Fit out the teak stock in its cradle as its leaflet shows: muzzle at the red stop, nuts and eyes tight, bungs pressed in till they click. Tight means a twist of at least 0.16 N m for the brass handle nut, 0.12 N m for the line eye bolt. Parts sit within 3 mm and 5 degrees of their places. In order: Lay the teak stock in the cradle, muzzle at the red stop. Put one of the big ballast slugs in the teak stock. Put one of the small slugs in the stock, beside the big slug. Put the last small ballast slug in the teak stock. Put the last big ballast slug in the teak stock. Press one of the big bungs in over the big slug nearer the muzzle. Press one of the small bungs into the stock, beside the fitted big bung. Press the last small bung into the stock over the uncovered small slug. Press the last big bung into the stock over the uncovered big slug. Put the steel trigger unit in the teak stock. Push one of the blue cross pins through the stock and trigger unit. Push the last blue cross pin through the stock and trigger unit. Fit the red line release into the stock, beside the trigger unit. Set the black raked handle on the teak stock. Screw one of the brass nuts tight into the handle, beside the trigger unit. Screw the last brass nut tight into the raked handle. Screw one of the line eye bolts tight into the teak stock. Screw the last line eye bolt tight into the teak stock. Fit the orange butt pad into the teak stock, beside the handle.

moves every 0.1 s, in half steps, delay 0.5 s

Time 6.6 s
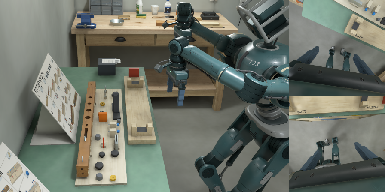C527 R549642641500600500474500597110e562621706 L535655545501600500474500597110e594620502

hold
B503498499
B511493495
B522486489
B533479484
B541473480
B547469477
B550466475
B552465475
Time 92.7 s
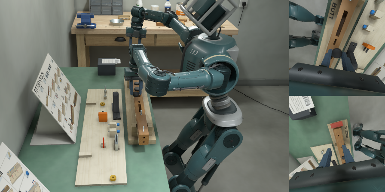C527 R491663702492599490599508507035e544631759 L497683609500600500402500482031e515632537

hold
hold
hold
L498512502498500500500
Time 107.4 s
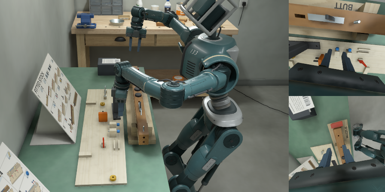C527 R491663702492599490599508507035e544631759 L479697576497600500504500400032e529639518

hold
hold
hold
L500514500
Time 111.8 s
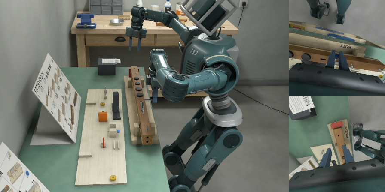C527 R491663702492599490599508507035e544631759 L519686592499600499508499400012e531629518

hold
hold
hold
hold
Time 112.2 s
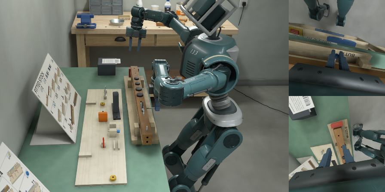C527 R491663702492599490599508507035e544631759 L522696594500600500508500400012e528635519

hold
L498500500
L500498500
L500498502500496502500
L500496504500494502500
L498498502
L496500500
L492500499500500502500
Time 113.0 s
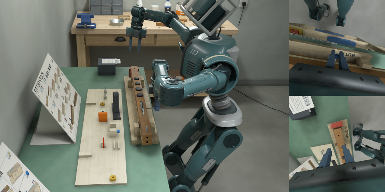C527 R491663702492599490599508507035e544631759 L522696594500600500508500400012e528635519

L492500499
hold
hold
hold
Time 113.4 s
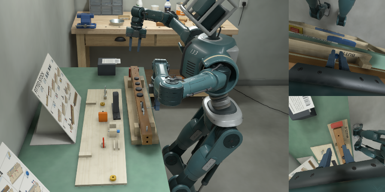C527 R491663702492599490599508507035e544631759 L521695594499600500511500401012e528635519

L490500499
L478498498
L472498498
L474500496
L474500496
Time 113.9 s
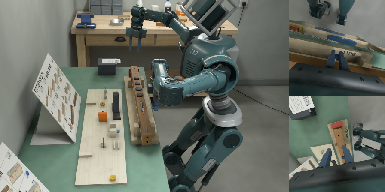C527 R491663702492599490599508507035e544631759 L520696594498600500511500401012e528635519

L474500498
L476498498
L486498499
hold
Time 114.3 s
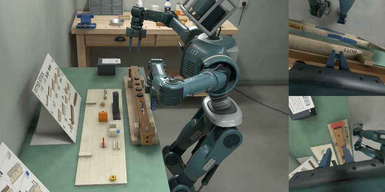C527 R491663702492599490599508507035e544631759 L515695594499600500511500401012e528635519

hold
hold
L494498500
hold
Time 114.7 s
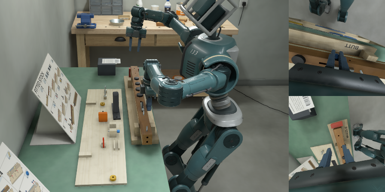C527 R491663702492599490599508507035e544631759 L512696593499600500511500401012e528635520

hold
L494498500500498502514
L494498500500498502511
hold
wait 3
